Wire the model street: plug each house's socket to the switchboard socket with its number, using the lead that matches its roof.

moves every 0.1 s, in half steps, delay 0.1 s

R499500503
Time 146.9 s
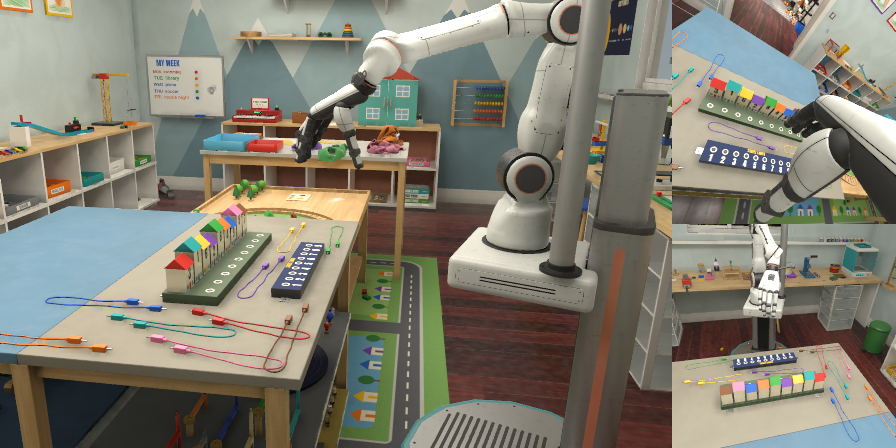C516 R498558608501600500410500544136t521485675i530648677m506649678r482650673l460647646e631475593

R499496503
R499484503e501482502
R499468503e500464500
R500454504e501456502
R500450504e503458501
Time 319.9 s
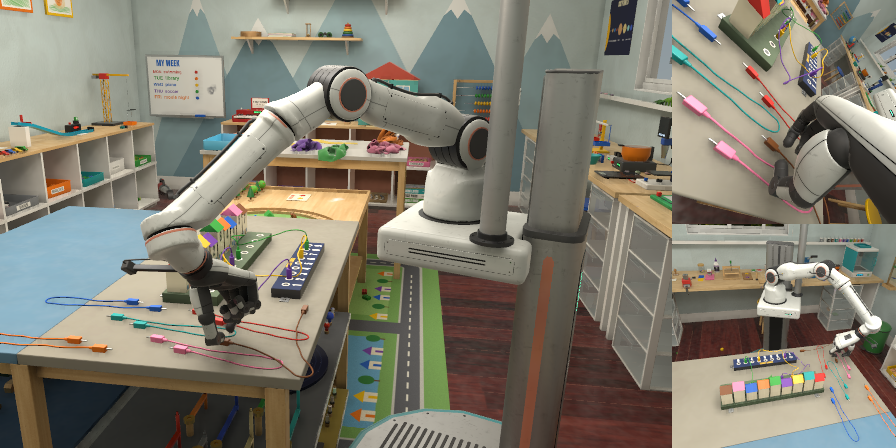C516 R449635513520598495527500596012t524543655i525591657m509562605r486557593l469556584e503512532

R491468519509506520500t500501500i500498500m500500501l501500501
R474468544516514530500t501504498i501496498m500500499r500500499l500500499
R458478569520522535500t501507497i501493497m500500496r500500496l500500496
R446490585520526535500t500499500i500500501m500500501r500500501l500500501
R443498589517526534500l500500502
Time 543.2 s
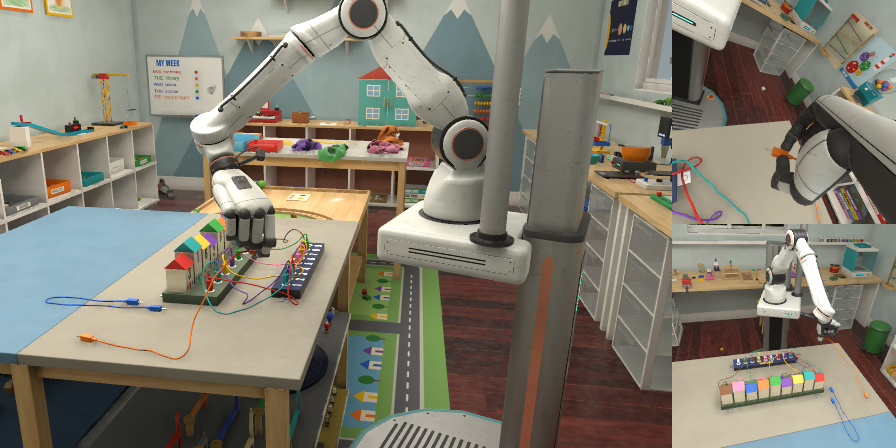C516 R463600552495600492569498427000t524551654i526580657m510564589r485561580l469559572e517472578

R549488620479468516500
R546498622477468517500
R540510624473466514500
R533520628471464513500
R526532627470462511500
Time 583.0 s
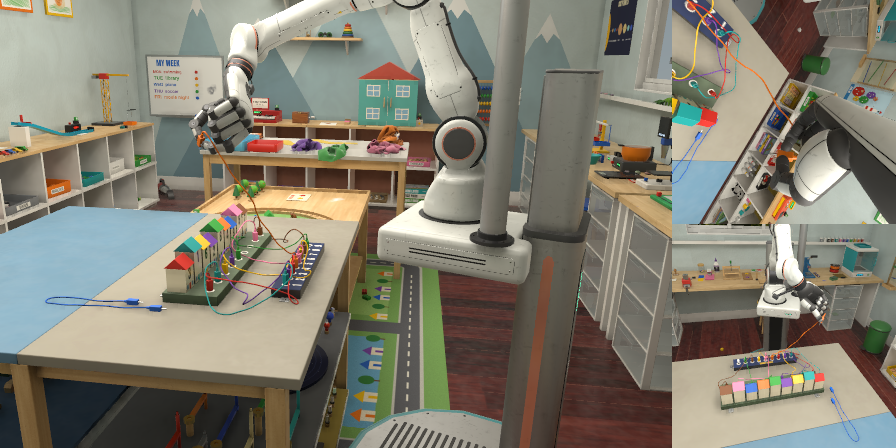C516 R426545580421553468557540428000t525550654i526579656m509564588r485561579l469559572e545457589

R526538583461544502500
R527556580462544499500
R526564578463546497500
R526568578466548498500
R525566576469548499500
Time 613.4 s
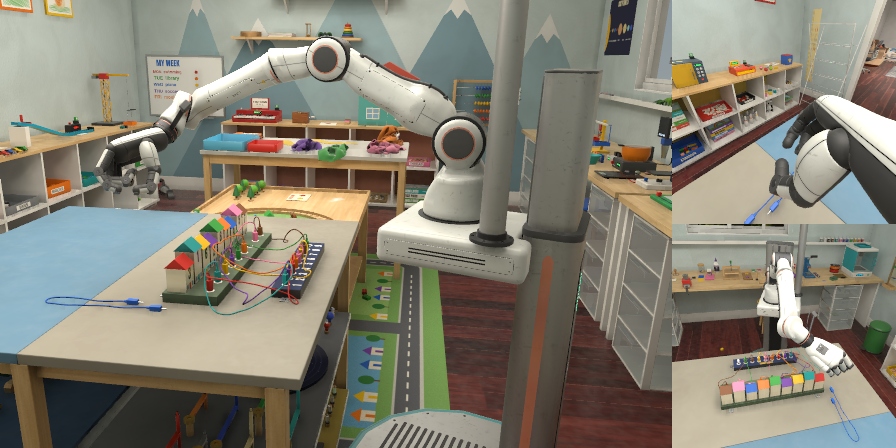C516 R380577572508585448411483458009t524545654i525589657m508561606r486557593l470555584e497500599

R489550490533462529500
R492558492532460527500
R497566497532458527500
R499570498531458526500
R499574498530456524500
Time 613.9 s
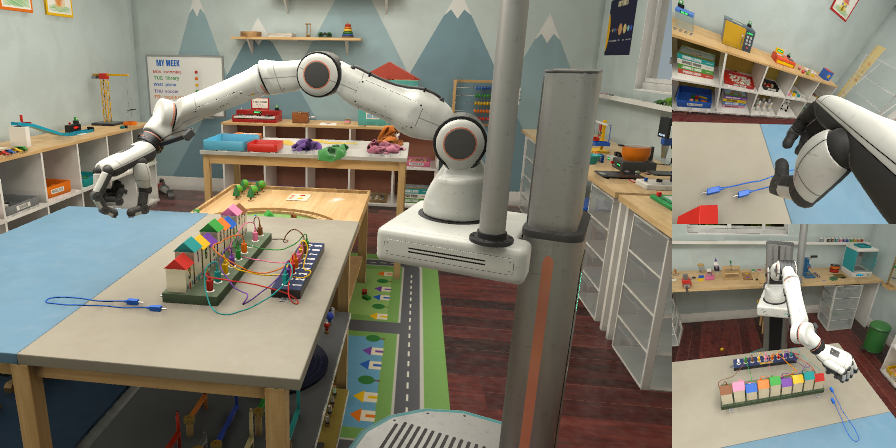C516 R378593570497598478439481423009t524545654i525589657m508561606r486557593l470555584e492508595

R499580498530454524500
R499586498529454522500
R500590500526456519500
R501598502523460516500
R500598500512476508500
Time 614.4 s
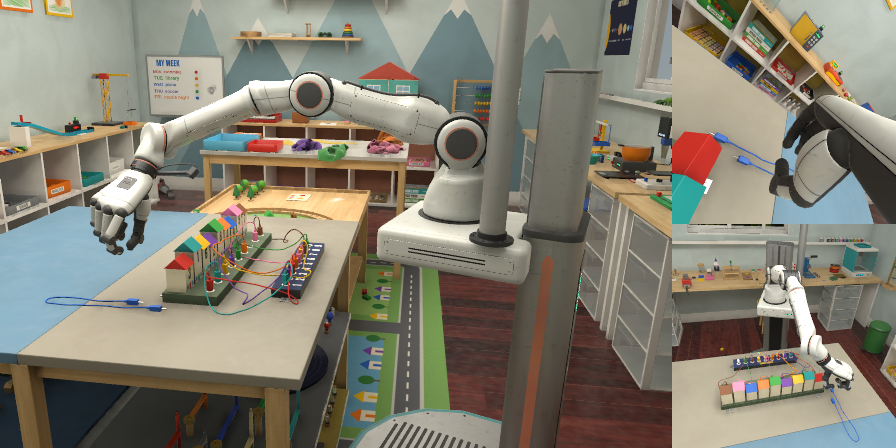C516 R377618571480598502483498401009t524545654i525589657m508561606r486557593l470555584e487522591

R498590501
R500570504499500498500
R500548504
R499522503
hold
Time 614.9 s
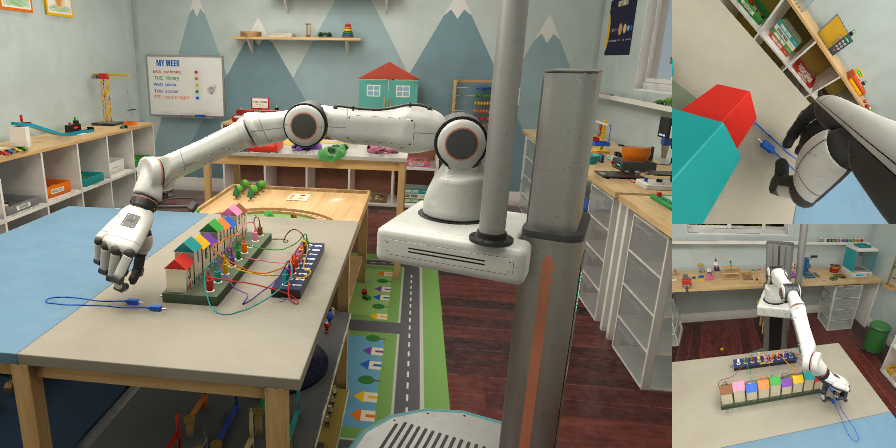C516 R377634571480598502487499401009t524545654i525589657m508561606r486557593l470555584e485535591

hold
R499502503
R498504501t500501500i500498500
R501506493t500503499i500496498m500501499r500500499
R503508483502502499500t500501500i500499500m500501500r500500501
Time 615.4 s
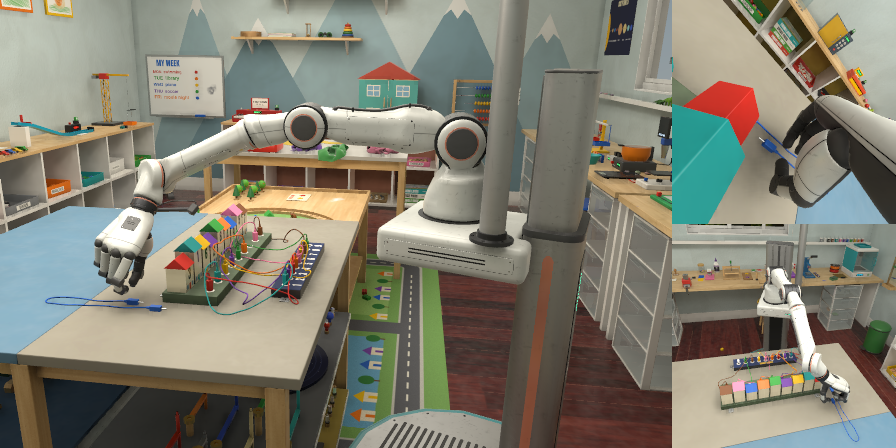C516 R377634570480598502486499401008t524545654i525588657m509561606r486557593l470555584e485535591

R505512482t501504499i501496498m500500499r500500499l500500499
R502518486500502500500t500500501i500501501m500500501r500500501l500500501
R499524494
R499526498l500500501
R499524503t500499500
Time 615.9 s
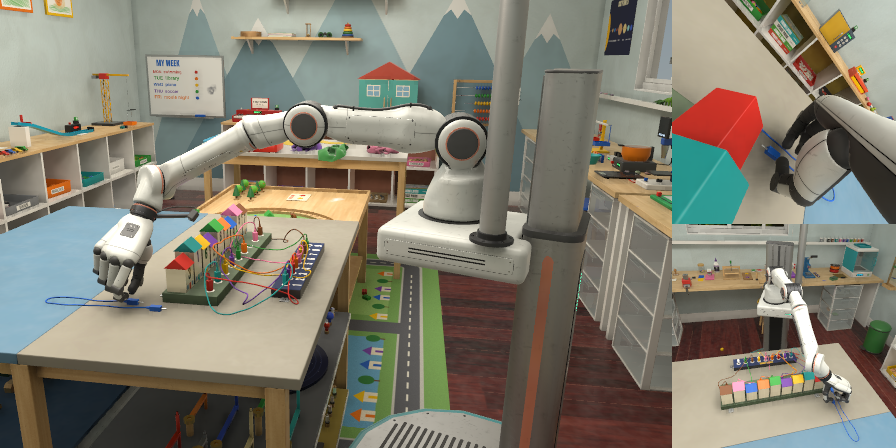C516 R378639567480598503485500401006t524547655i525587657m509562606r486557594l470555585e485536589

R500522504
R500516504
R499510503
R499510503
Ri499500500
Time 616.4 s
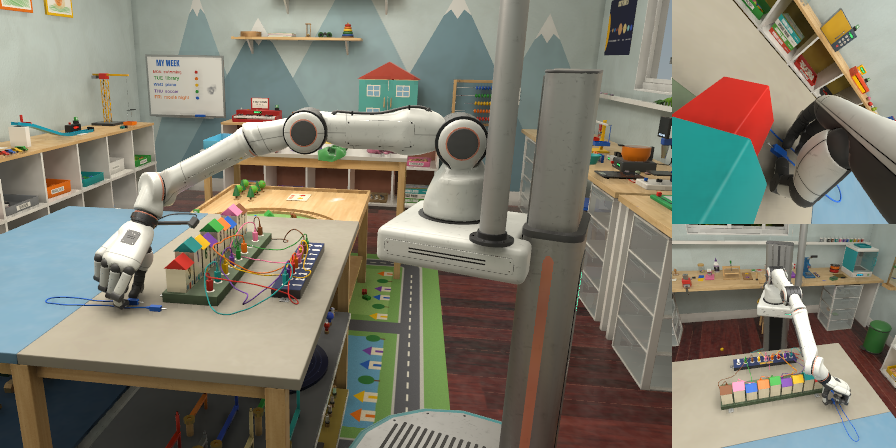C516 R378642566480598503485500401007t524547655i526587656m509562606r486557594l469555585e485538589

hold
Ri499500501
R500508504
Rt500505500i500496501
hold
Ri500499501
Rt500503500i500501500
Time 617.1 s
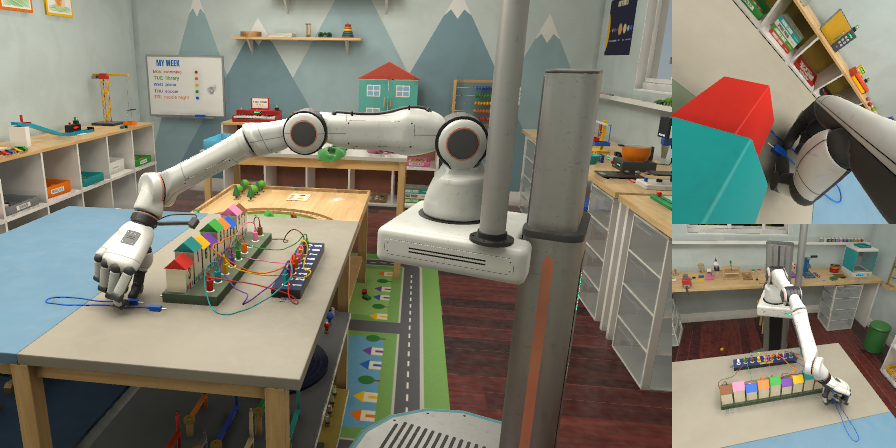C516 R378642566480598503485500401001t524551655i525585656m509561606r486557594l469555585e485538589

Ri500502500
Rt500503500
R500508504502498499500t500503500
Rt500503500
Rt500503500
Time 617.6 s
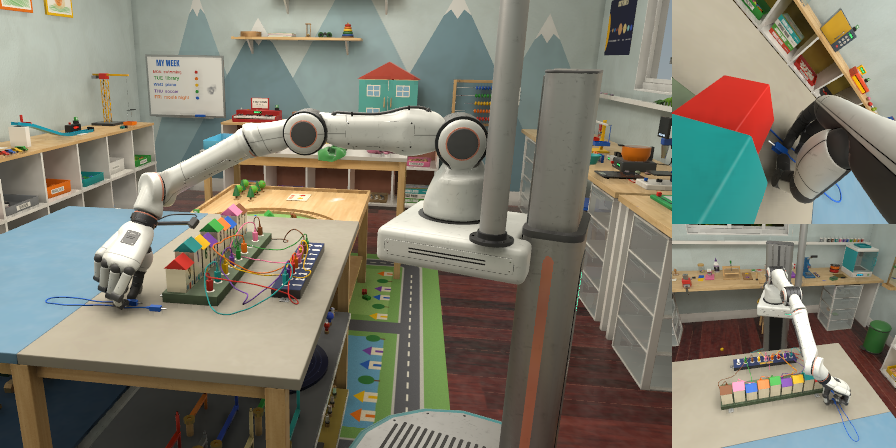C516 R378642567480598503486500401000t524554655i525587656m509562606r486557594l469555585e485539589

Rt500501499i500498500m500500499r500500499l501500499
Rt501505497i501493498m500500495r500500496l501501496
Rt501509494i501489496
Rm500500495r500500496l501501496
Rm500500495r500500496l501501496
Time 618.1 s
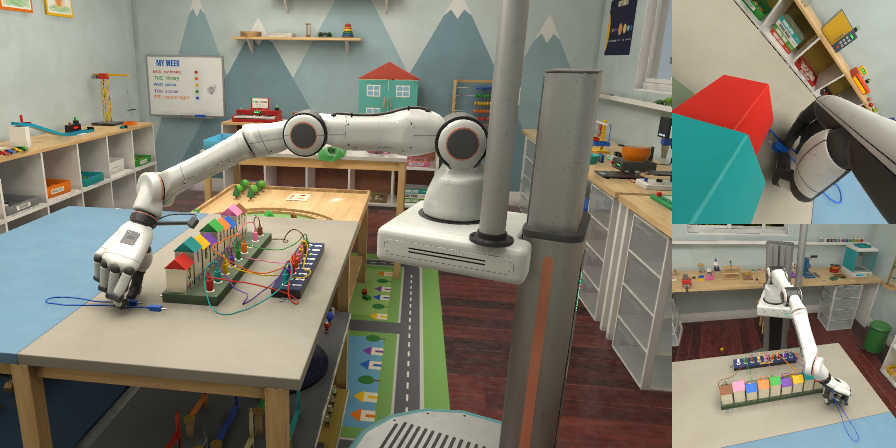C516 R378642566480598503486500401000t525556653i525585655m509562601r486557590l470556581e485539589

Rr500500496
Rm500500496r500501496l500501497
Rm500500496r500501496l500501497
hold
R504500500506502499500m500500496r499501496l500501497
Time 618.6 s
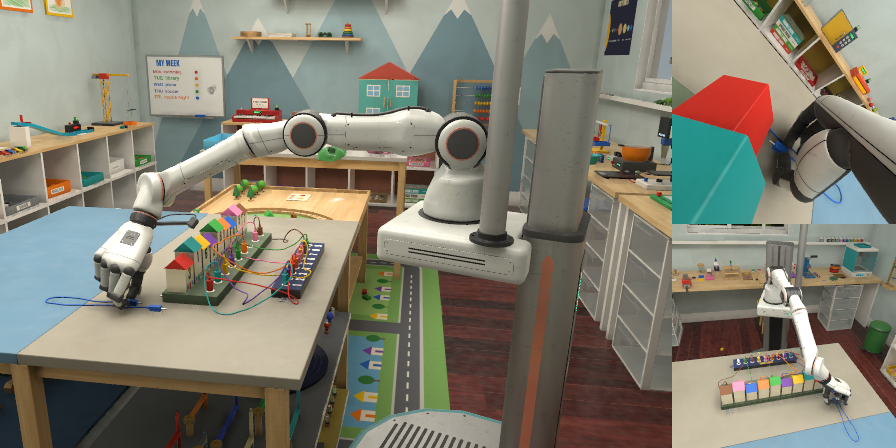C516 R378642566480598503486500401000t524556653i525585655m509562595r486558584l470558576e485539589

R511484491515504495500m500501496l500501497
R523470479527506492500
R532460468538510492500m500502498r500502498l500501498
R542462462544510496500
R546470462544510500500
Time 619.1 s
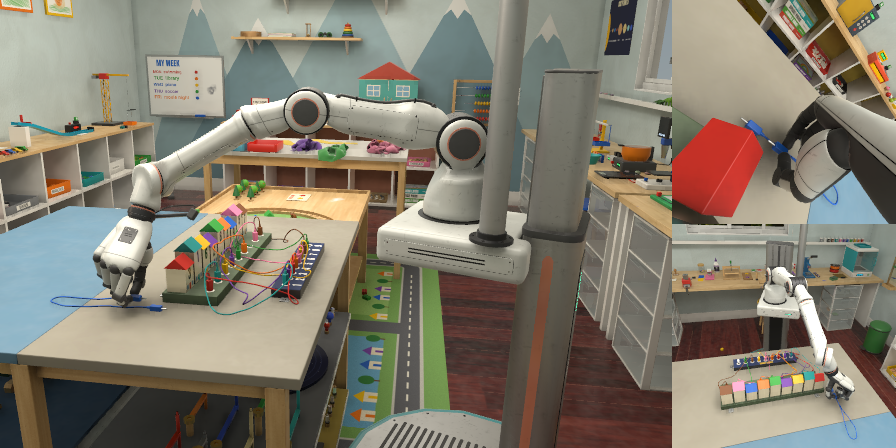C516 R384635562486596526480522405000t524556653i525585655m509564590r486559580l469559573e488517578

R549478463540508506500m500500499r499502499
R550484465535506511500
R552488464529502516500
R552492464523498518500
R554496465517496519500
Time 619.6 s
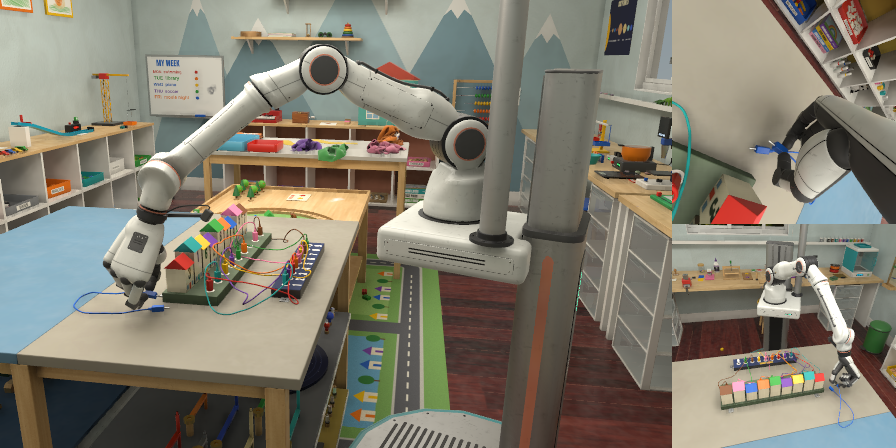C516 R397630554479581555471549418000t524556653i525585655m509564589r485561579l469560572e497497563

R553500467508494518500
R552502468503492516500
R551504471498492514500
R547506473491492510500
R539508480490494507500
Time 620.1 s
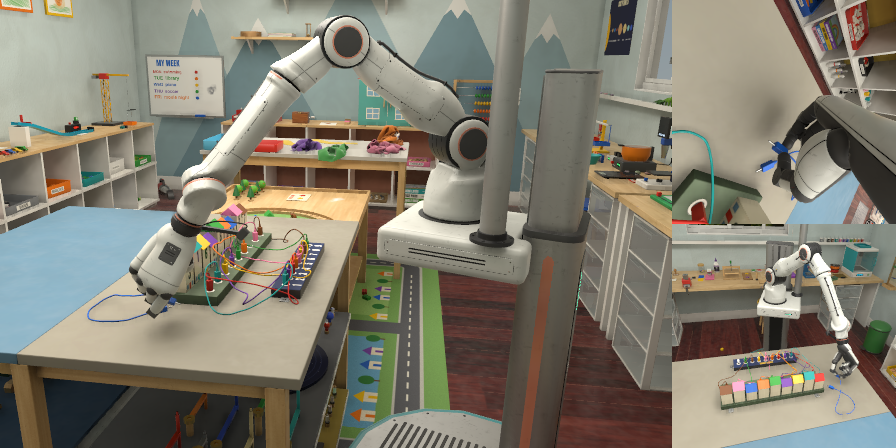C516 R410629545463574557469547418000t524556653i525584655m509564589r485561579l469560572e506486559

R531508486489494505500
R524506489490496502500
R520506491491498500500
R519510494490498498500
R514506496493498499500
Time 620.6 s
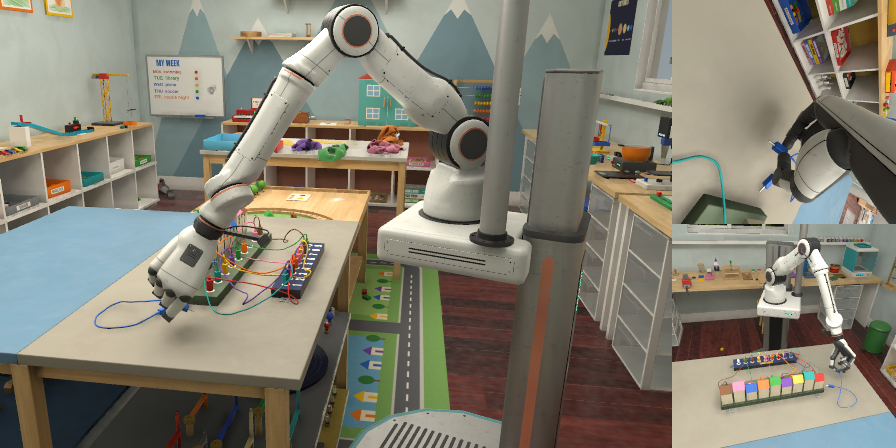C516 R417631540459577548471539413000t524556653i525584655m509564589r485561579l469560572e508483559

R508502499494498501500
R507502497494498501500
R510504498494498501500
R514504496493498499500
R518506492488498499500
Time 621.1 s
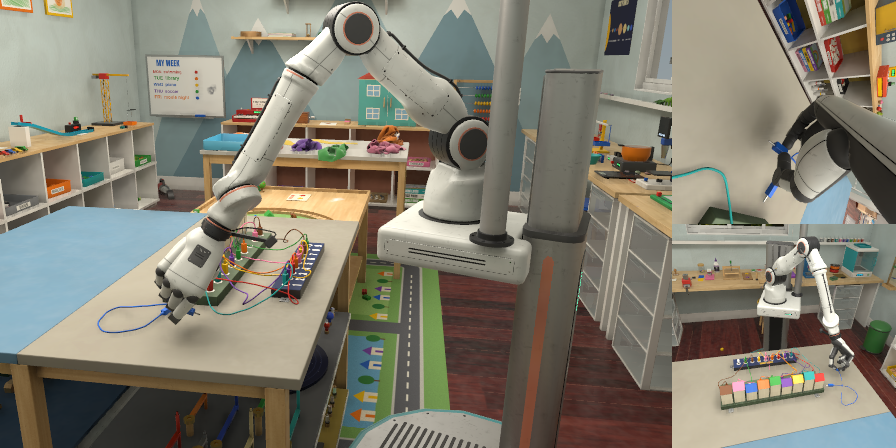C516 R421632538457580542473533409000t524556653i525584655m509564589r485561579l469560572e509482560

R525508487482496495500
R535514485476494491500
R538516483472492486500
R542522481470492481500
R538524483469492479500
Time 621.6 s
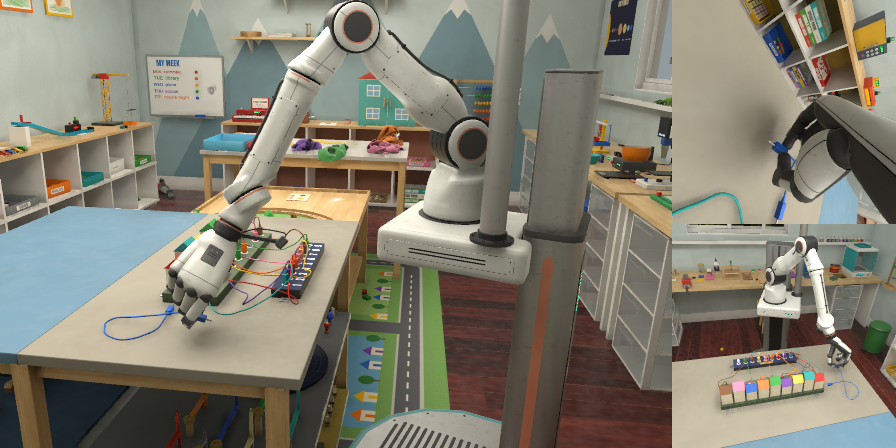C516 R429635533462589524480517404000t524556653i525584655m509564589r485561579l469560572e508482565

R531524486472492477500
R520520491479494478500
R510518498486496482500
R504514500490496487500
hold
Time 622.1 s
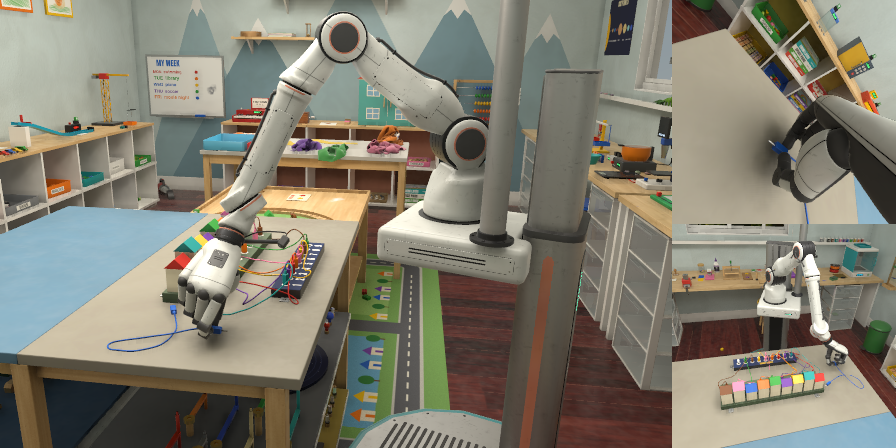C516 R436640528477597505486501401000t524556653i525584655m509564589r485561579l469560572e502488569

hold
hold
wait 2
R499504503
R499508503
R499508503
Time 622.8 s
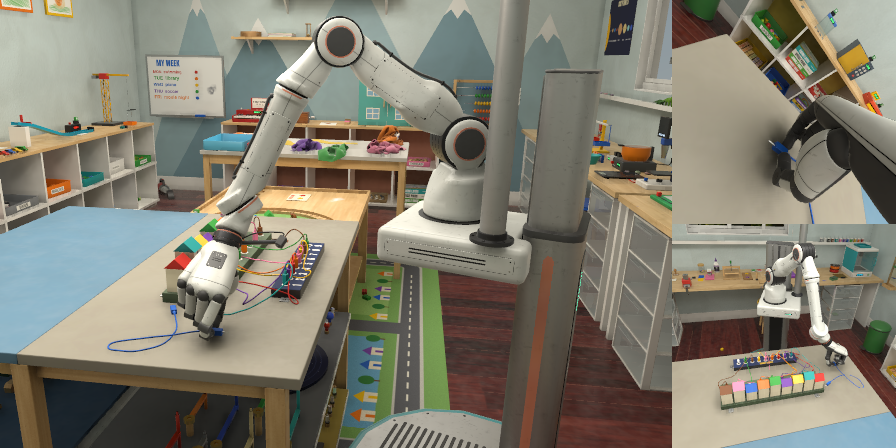C516 R436641528479598503487500401000t524556653i525584655m509564589r485561579l469560572e502489569

R499506503
R499506503
R499506503
R499500503
hold
